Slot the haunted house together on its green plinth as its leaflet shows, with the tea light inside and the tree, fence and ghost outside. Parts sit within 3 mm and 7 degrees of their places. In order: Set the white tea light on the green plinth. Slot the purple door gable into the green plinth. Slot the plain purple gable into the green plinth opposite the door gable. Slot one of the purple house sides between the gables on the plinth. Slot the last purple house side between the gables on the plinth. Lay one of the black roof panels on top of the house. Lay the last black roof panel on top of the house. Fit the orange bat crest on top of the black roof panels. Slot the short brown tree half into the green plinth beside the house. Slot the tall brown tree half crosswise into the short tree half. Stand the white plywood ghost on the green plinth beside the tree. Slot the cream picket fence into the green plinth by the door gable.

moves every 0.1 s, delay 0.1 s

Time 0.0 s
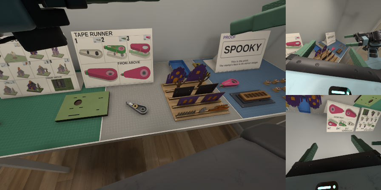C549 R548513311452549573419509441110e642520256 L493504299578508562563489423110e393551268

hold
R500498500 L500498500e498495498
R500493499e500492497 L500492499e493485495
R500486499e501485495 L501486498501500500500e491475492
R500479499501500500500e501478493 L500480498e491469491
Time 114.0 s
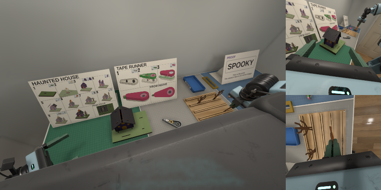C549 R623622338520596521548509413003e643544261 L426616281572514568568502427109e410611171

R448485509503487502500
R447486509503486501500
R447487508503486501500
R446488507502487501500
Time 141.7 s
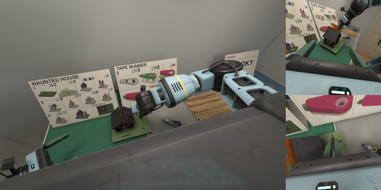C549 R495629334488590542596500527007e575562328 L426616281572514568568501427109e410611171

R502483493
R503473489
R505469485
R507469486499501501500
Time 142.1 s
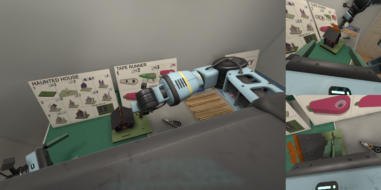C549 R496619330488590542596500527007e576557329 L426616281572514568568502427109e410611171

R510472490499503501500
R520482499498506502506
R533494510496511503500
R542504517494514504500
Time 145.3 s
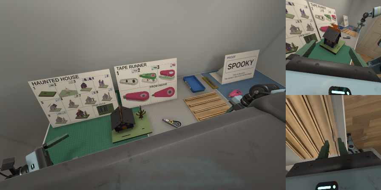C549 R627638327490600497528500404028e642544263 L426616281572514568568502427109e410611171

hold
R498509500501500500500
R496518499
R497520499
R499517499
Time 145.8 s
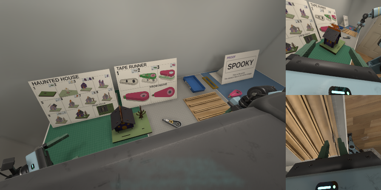C549 R626642327490600498528501404028e642545265 L426616281572514568568502427109e410611171

R499509500
R500503499
hold
R500500500500500500472
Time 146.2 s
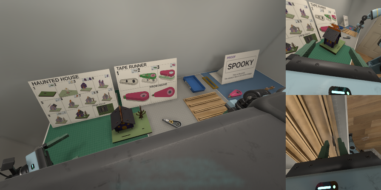C549 R625646327490600498528501404028e642545267 L426616281572514568568502427109e410611171

hold
hold
hold
hold
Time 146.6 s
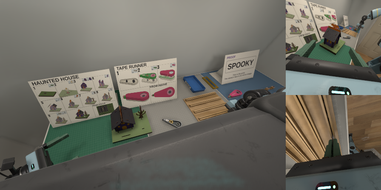C549 R625646327490600498528501404002e642545267 L426616281572514568568502427109e410611171

hold
R500490500
R498480501501500500500
R493472503503500499500e503497485
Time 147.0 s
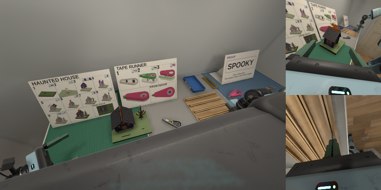C550 R625643327491600498528501404002e642545266 L426616281572514568568501427109e410611171

R484469506505500497500e503498484
R472471511508500495500
R461476515510500494500
R454480518512499495500
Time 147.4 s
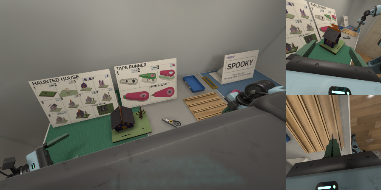C549 R614630332497599510528510405002e643544261 L426616282572514568568502427109e410611171

R452483518512499495500
R452485516511500496500
R451486515509500497500
R450487513507500498500
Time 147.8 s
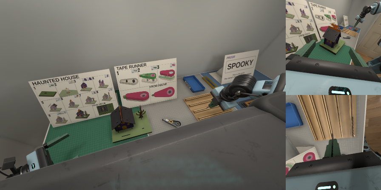C549 R595623338503597525530523407002e641545268 L426616282572514568568501427109e410611171

R449488510505500499500
R448488508504499501500
R448489505502499502500
R447489500500499503500e478504540
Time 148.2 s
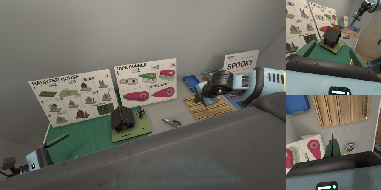C549 R572618343503595532531530410002e636548283 L426616282572514568568502427109e410611171

R448490496498500503500
R449490492496500503500
R448490488495499504500
R449491483494499504500
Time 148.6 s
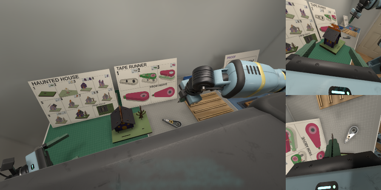C549 R550613339499596528530528409002e625550300 L426616281572514568568502427109e410611171

R450492480493500504500
R450494477492500503500e462500531
R452497475492500503500e460500529
R452499475491500503500e458503526
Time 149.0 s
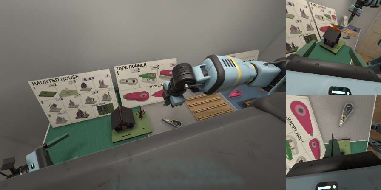C549 R525610329493598517529518406002e606551318 L426616282572514568568502427109e410611171

R452504474490500503500
R454510477491501502500
R459522479492501502500
R468534484494500502500
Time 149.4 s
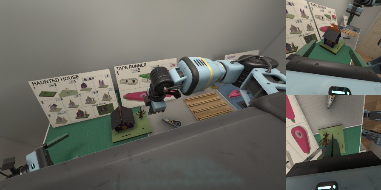C549 R507613320491599505527507404002e591554325 L426616282572514568568501427109e410611171

R479542489495500501500
R489543494
R496538498e494518497
R499531500500500501500e498513497
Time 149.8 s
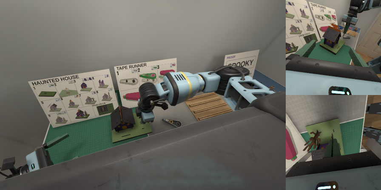C549 R499633316490599499527501404002e580567326 L426616282572514568568501427109e410611171

R500523500
R500515500
R500509500
R500505500
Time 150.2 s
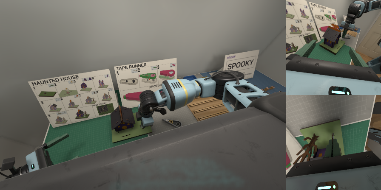C549 R498640316489599498527501404002e580570325 L426616281572514568568502427109e410611171

R500503500
hold
hold
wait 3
R501502499
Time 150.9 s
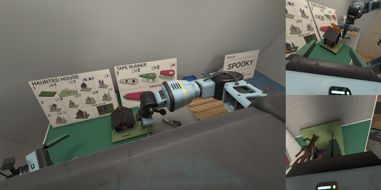C549 R498641316489599498527501404002e580571325 L426616281572514568568502427109e410611171

R501503498500500499500
R501503498
R500502499
R500503500
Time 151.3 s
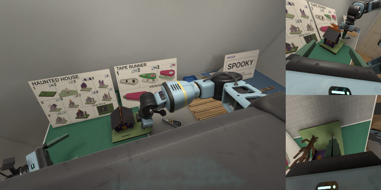C549 R499642315490600498527501404002e579571325 L426616281572514568568502427109e410611171

R500504500
R500504500
R500504500
R501505500
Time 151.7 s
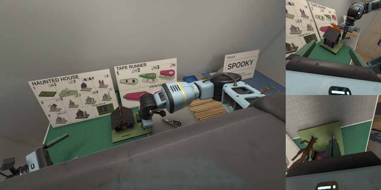C549 R499644315490599498527501404002e579572324 L426616281572514568568502427109e410611171

R501505500
hold
R500501500
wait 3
R500500500500500500510
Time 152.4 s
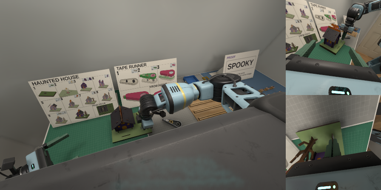C549 R499645315490599498527501404002e579573324 L426616282572514568568502427109e410611171

R500500500500500500507
R501498500
R502488501
R502476501
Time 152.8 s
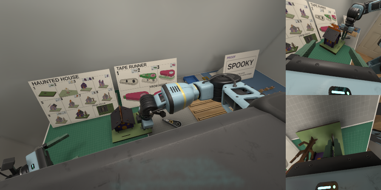C549 R499645315490599498527501404007e579573324 L426616281572514568568501427109e410611171

R503467501
R507466504501499500500
R516473513505496500500
R525483521508493499515
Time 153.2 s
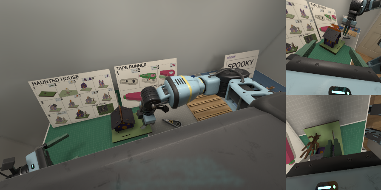C549 R502630317490599500528503404007e585564325 L426616282572514568568502427109e410611171

R533494528511491499500e530484492
R538501532514489498526
R539505533514488497500
R540507530513487496516
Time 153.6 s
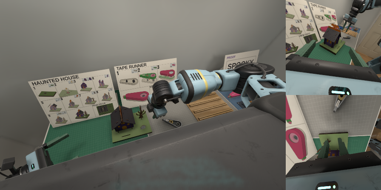C549 R515628327491599514540517410036e596560322 L426616282572514568568502427109e410611171

R540509527512486495500
R540509524511486494518
R540509520510486493500
R539509517509485493520e525493481
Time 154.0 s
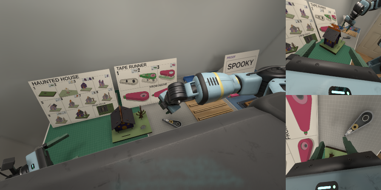C549 R532631340493595531559529425066e610558314 L426616281572514568568501427109e410611171

R539508512507485492500e523492481
R539506508505485491519
R539504504504485490500
R539504501503485490500
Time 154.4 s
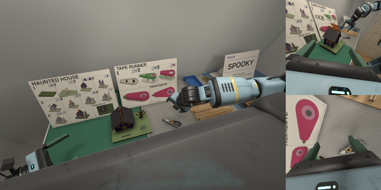C550 R550635345496592540578527444100e620555305 L426616281572514568568502427109e410611170

R539503497502484490500
R539502494501484490500
R540501490500484491500
R540500486500483492500
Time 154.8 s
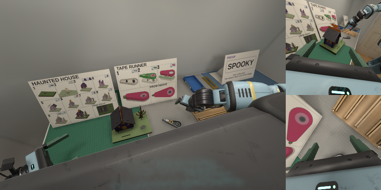C549 R567636344500591542593516465102e630552293 L426616281572514568568502427109e410611170

R540499480500483493500
R541498476500483493500
R541497472500482494500
R540497468500482496500e514487438
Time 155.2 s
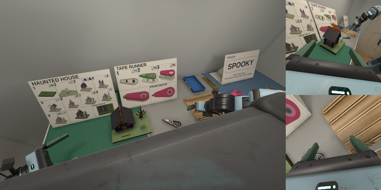C549 R585636336500590543599505491102e640548273 L426616281572514568568502427109e410611170

R539497465501482498500e509484435
R536498465501483499500e503480444
R530503471501486499500
R522509481502489499500
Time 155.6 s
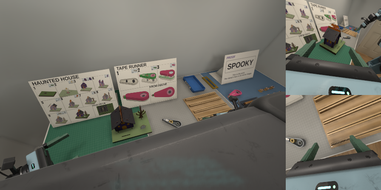C549 R602635322492590542598500518102e644541247 L426616282572514568568502427109e410611171

R512516494501493500500
R503518503
R499513506500500500500
R499506504
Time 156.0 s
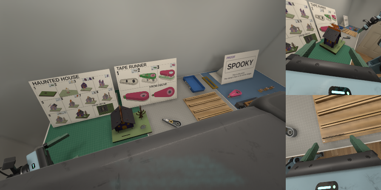C550 R608642318488590543596500529102e643540246 L426616282572514568568501427109e410611171

R500502501
R500501500
hold
hold
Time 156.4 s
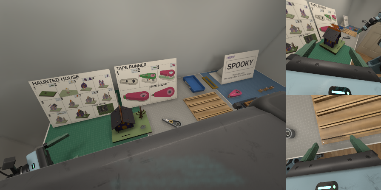C549 R607643319488589543596499528102e644541247 L426616282572514568568502427109e410611171

R498508505
R496516510501500500500
R496519512
R497518510
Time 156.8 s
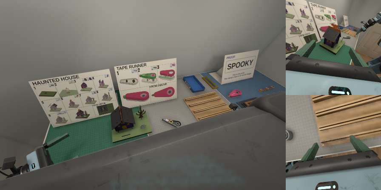C549 R606648322488589544596499528102e644545253 L426616282572514568568501427109e410611171

R499511505
hold
hold
R500500499500500500460
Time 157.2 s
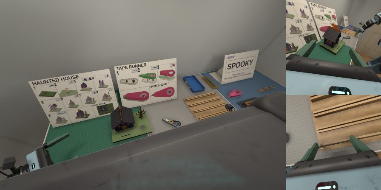C549 R606651324488589544596499528102e643546256 L426616282572514568568502427109e410611171

R500500500500500500460
R500500500500500500460
R500500500500500500460
R500500500500500500490
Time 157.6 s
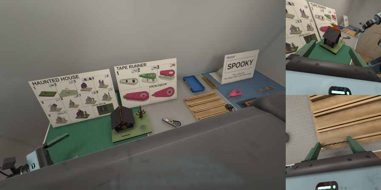C549 R606651324488589544596499528085e643546256 L426616282572514568568502427109e410611171

R500500500500500500490
R500500500500500500490
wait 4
R500489500e501497489
R498479501
R491472505
R482469510499500499500
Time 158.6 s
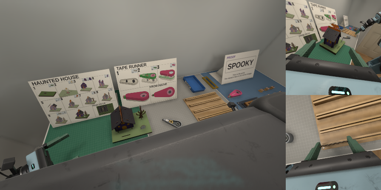C549 R604643324488589544596499528085e644544251 L426616282572514568568502427109e410611171

R470472516497500498500
R461475521496500497500
R457478522496500497500
R455480521496500498500
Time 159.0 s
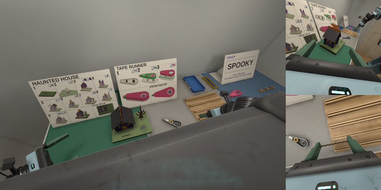C550 R589631332492592539596497528085e642545262 L426616282572514568568501427109e410611171

R454480519497500498500
R453480517497500498500
R452480514497500499500
R451480511497499500500
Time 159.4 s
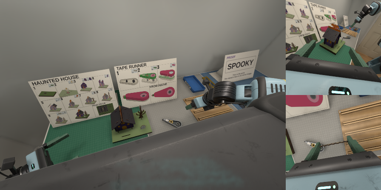C549 R571624339494593535596496528085e638548278 L426616282572514568568502427109e410611171

R451479507497499500500e474498546
R451478504497499500500
R451477500497499501500
R451477495497499501500
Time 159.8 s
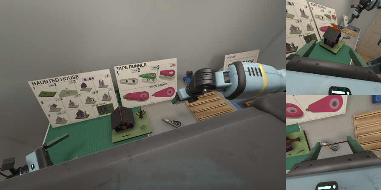C550 R546613341493595531596498529085e623547302 L426616281572514568568501427109e410611171

R452477491498499501500
R453477488498499502500e465490531
R453477484498499502500e463488528
R454477480498499502500e461489526
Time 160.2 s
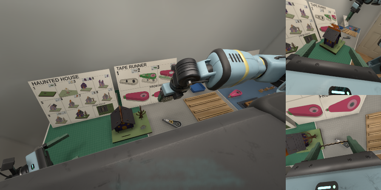C550 R525602336491596527595500531085e607544317 L426616282572514568568502427109e410611171

R456479476e459489524
R457481473499500502500e456490522
R457482471501500502500e453489519
R458486469e448490517
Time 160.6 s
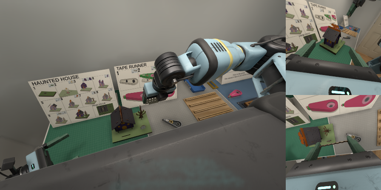C550 R509594325488596527595503531085e593540324 L426616281572514568568501427109e410611171

R457492469503500501500e443491514
R457499470505501501500
R458509474507502501500
R460520479507502501500
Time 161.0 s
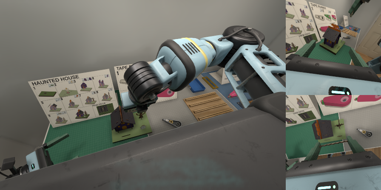C549 R490592312488594533595502530085e568536331 L426616282572514568568502427109e410611171

R468533485506501501500
R476543490506501500500
R484549493504501500500
R490552496503501501500
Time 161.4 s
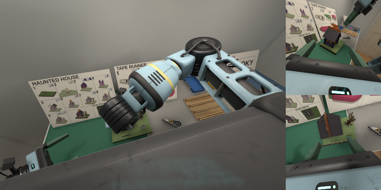C549 R476611306489590542596499527085e542547329 L426616282572514568568501427109e410611171

R494554498
R497553499501500500500
R499548499
R499541499
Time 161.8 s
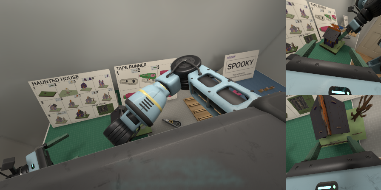C549 R474634305489589544596499526085e537560327 L426616282572514568568502427109e410611171

R500532500
R501524500
R501516500
R500509500
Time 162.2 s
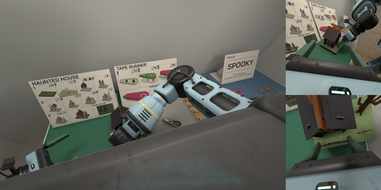C549 R474645305489589544596499527085e537567325 L426616282572514568568502427109e410611171

R500504500
R500502500
hold
R500501500
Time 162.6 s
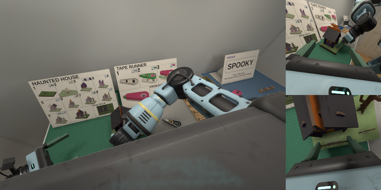C549 R474646305489589544596499527085e537568325 L426616282572514568568502427109e410611171

hold
hold
hold
R499501501501500501500
R498502502502500501500
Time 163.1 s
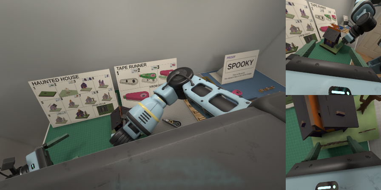C549 R474646305488589544596500527085e537568325 L426616282572514568568502427109e410611171

R498502501502500501500
R499502501
R500503500
R501504500
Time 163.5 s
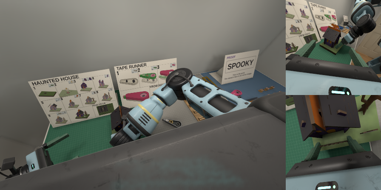C549 R473647306487588546596500527085e536569324 L426616282572514568568502427109e410611171

R500504500
R500505500
R500507500
R500509500
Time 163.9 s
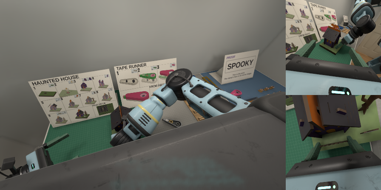C549 R473648306487588546596500527085e536569324 L426616282572514568568502427109e410611171

hold
hold
hold
R500509500
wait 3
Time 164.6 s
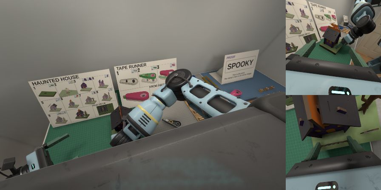C549 R473648306487587547596500527085e535569324 L426616282572514568568501427109e410611171

R500503500
R500499500
R500498500
hold
R501501499500499500500
